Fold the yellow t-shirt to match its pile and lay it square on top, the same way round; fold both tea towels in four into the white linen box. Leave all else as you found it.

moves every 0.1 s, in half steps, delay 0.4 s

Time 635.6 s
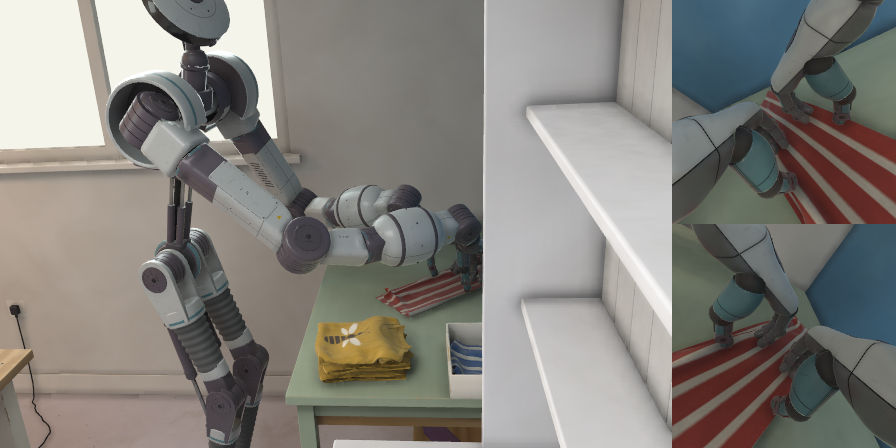C520 R584718701501600501555499584044t521526653i530591655m506591655e469654634 L568717724500600500403500476045t522474653i530409655m506409654e456686793

hold
R500502502 L500502500
R500504502 L500504500
R500508500 L500508500
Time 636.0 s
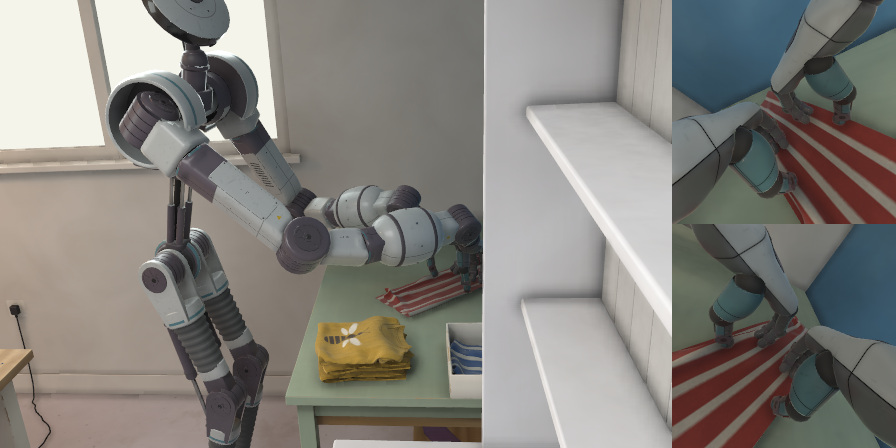C520 R584718701501600501555499584044t521526653i530591655m506591655e469654634 L568717724501600500403501476045t522474653i530409655m506409654e455686793

R500508498 L500510500
R500508500 L500510500
R500510500 L500508500
L500510500
Lt500500501
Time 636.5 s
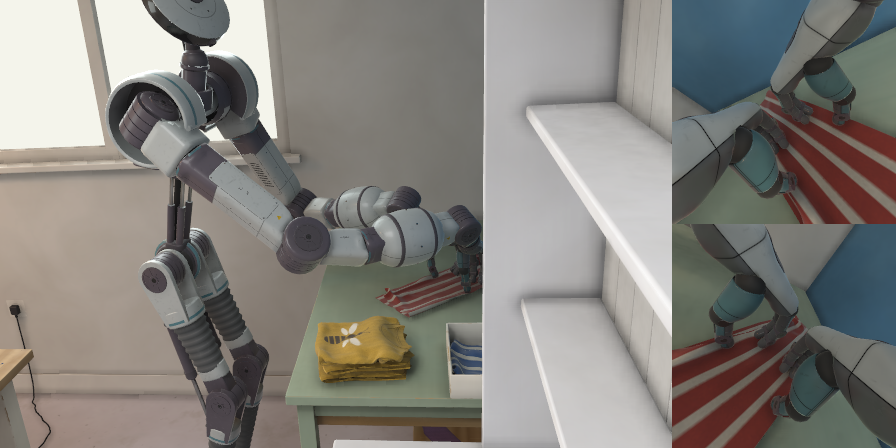C520 R584719701501600501555499584044t521526653i530591655m506591655e469655635 L568719724501600500403501476045t522474653i530409655m506409654e455686793

hold
hold
hold
L500510500t500501500
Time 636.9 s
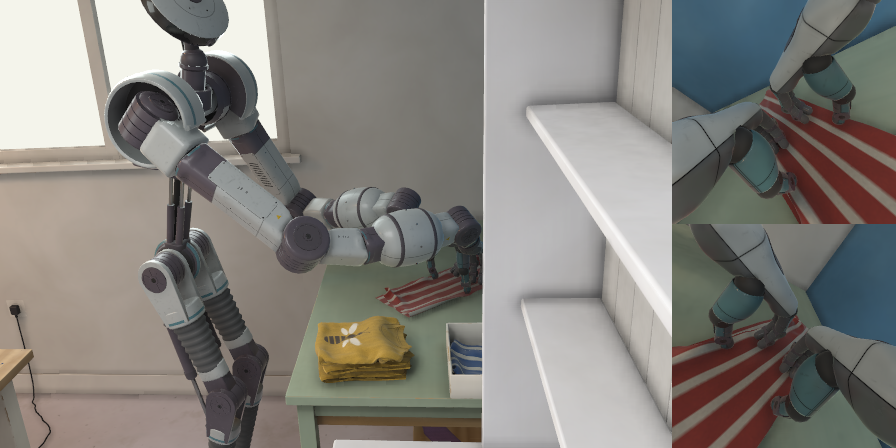C520 R584719702501600501555499584044t521526653i530590655m506591655e469654635 L568719724501600500403501476045t521474653i530409655m506409654e455686793

Lt500502500
hold
Lm499501501
hold
R502510498498500500500 L500508500500500502500
R502508498 L500506500t501502501
Rt501499501i501500500m500500499
R500508498 Lt501502500
Lm501499500
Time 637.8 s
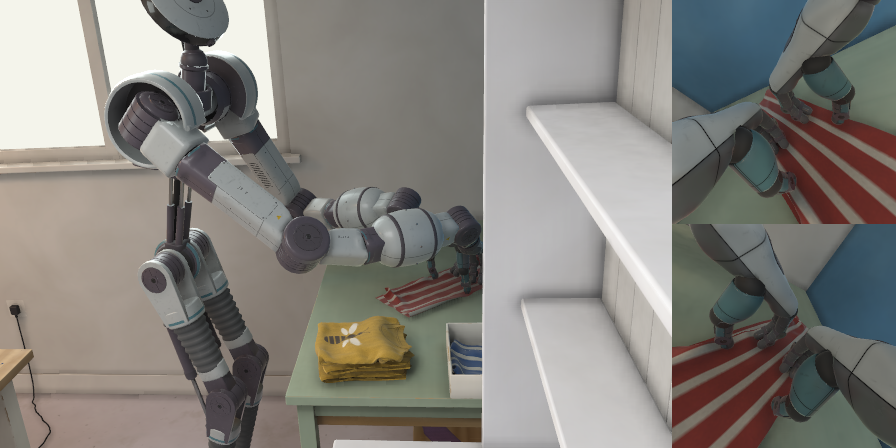C520 R584719702501600501555499584044t521526653i530590655m506591655e469654635 L568719724501600500403501476044t521474653i530409655m505410655e455686792

Ri500501500 L500508502
Rt501499500m500500501
hold
hold
Rt501501500 Li500501500
